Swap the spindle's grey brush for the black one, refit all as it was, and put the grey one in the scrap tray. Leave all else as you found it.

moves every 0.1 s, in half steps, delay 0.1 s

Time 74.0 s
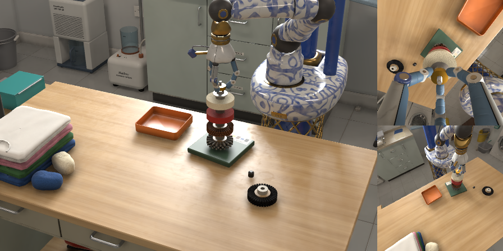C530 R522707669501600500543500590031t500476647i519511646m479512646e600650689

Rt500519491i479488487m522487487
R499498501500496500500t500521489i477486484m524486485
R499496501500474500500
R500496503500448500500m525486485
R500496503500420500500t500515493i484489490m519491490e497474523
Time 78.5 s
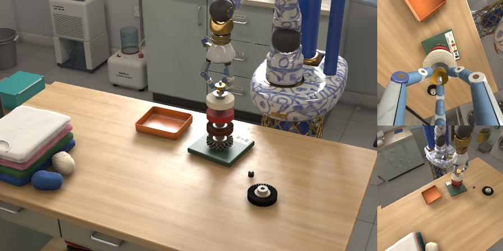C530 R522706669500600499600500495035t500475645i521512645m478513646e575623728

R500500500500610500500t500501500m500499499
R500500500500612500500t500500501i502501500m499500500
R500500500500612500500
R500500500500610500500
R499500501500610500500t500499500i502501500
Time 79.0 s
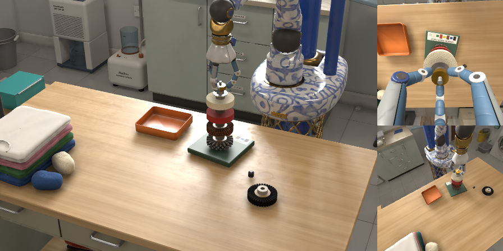C530 R522706669500600500546500411036t500474646i522513646m477513646e576624726

R500500500500612500500t500498501i502501501m499501501
R500500500501612501500t500498501
R501498501501610501500t500498501
R500498500499610501500m499501500
R500500500499612501500t500499500
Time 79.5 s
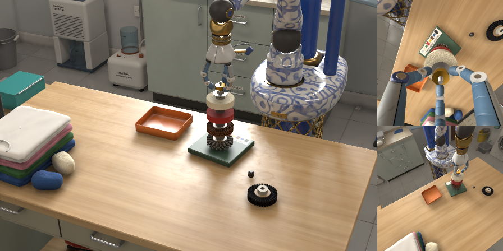C530 R522706669500600501446501416040t500472647i524514646m476514647e578624724

R500500500500612500500e516506485
R500500500500610500500i501500500
R500500500500610500500
R499500501500610500500
R499500501501612501500
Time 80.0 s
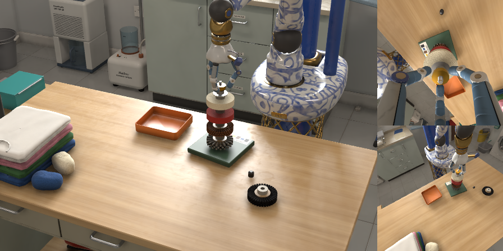C530 R522706669501600500400501504042t500471647i525514646m475515646e582625720

R501500501501610501500
R503500500499610501500e523510478
R500500500499610501500
R500500500501610501500
R499498501501612501500
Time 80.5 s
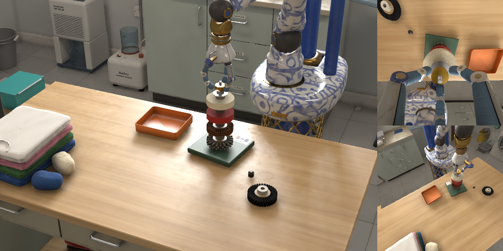C530 R522706669500600499453501588042t500471647i525514647m475515646e587628715

R500498500500608500500t500503500i498499500m502499500
R500500500500590500500t500509500i493496500m507496500
R500500500500562500500t500504500i497498500m503498500
R500500500500512500500t500506497i492496497m507496497
R497500503500460500500t500513493i484491491m515491491
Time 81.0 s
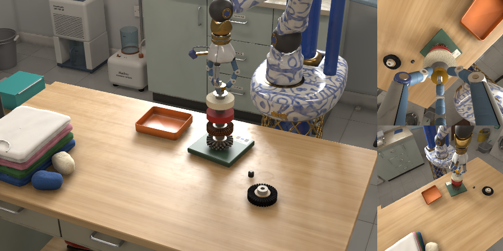C530 R522706669500600500533500594034t500475647i522512647m478513647e592632708

R497500503500422500500t500521489i475486484m524486485
R500498503500398500500t500521489m525487485
R500496503500390500500t500520490i478485486m525489485
R499496501500388500500
R500496500500386500500m524490486e481488521
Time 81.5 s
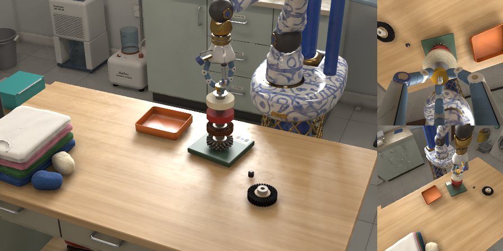C530 R522706669500600500469500595028t500477645i518511645m481509644e587628714

R501496501500388500500
R501498501499388499500
R500498500500388497500
R500496500501388499500
R501496501500390500500
